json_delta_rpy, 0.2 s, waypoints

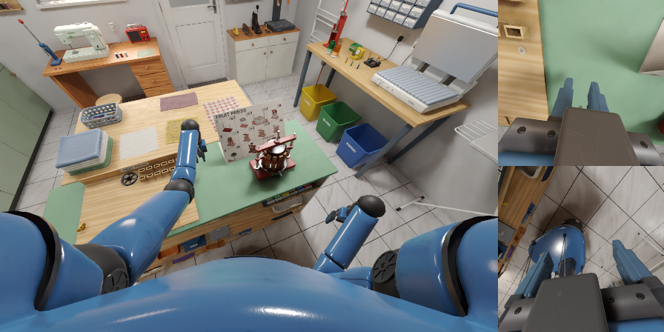R 300 -400 950, 0 0 -100, -34 -94 0, 94. L 639 274 964, -5 3 -100, 30 -95 -5, 26. Base. Camera 101 1 1704, 56 1 -83, 1 -100 0

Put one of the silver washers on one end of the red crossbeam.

{"right": {"position": {"x": 0.1, "y": -0.1, "z": 0.0}}, "left": {"position": {"x": -15.0, "y": 55.9, "z": -28.9}, "rotation": {"roll": -0.7, "pitch": -1.1, "yaw": 2.0}}, "base": {"forward": 0.1, "left": 0.0, "turn_left": 0.0}}
